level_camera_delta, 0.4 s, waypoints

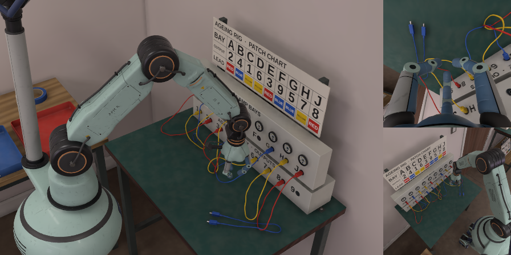R 142 1173 1217, 0 100 7, 59 -6 81, 25, tips 0 -21 146, 18 10 146, -18 10 147. Base. Camera 2090, 0 63 78, 100 0 0

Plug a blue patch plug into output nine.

R498541447510454533501t500501500i500499500m501500500 B500500500
